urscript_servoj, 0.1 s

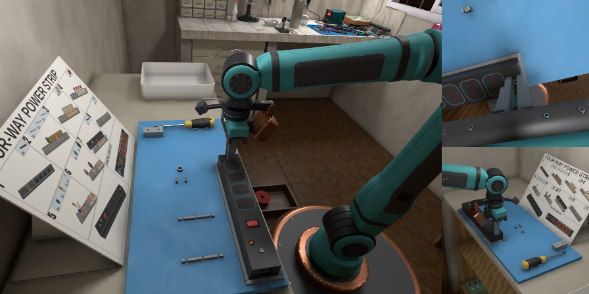R joints 8 -15 118 0 77 167, 490 -62 65, 0 0 -100, 8 -100 0, 8. Camera 602 490 514, -12 -78 -61, -99 9 9
servoj([0.1441, -0.2667, 2.0589, -0.0012, 1.3476, 2.9202])
rq_move(237)

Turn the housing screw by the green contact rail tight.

servoj([0.1443, -0.2665, 2.0588, -0.0014, 1.3483, 2.7195])
rq_move(214)
